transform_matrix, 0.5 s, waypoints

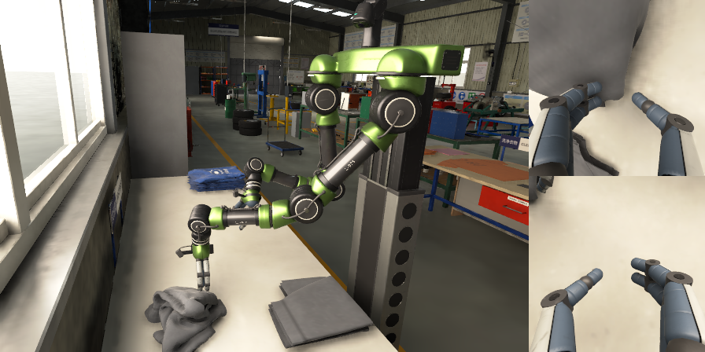R 420 -220 152, 42 -1 -91, 21 -97 11, 39, tips 0 -29 145, 12 28 147, -12 28 147. L 605 15 48, 2 38 -93, -6 -92 -38, 42, tips 0 30 145, 12 -29 147, -12 -29 147. Base. Camera 757 1062 746, -31 -91 -28, -95 32 3
right matrix: 0.881 0.212 0.423 0.420 0.238 -0.971 -0.008 -0.220 0.409 0.108 -0.906 0.152; gripper: 0.039; thumb: 0.000 -0.029 0.145; index: 0.012 0.028 0.147; middle: -0.012 0.028 0.147
left matrix: 0.998 -0.060 0.023 0.605 -0.064 -0.925 0.375 0.015 -0.001 -0.376 -0.927 0.048; gripper: 0.042; thumb: 0.000 0.030 0.145; index: 0.012 -0.029 0.147; middle: -0.012 -0.029 0.147
base: 0.000 0.000 0.000

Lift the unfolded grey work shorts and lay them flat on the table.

right gripper: 0.040
left matrix: 0.998 -0.059 0.022 0.611 -0.063 -0.925 0.376 0.023 -0.002 -0.376 -0.927 0.026; gripper: 0.041; thumb: 0.000 0.030 0.146; index: 0.012 -0.028 0.147
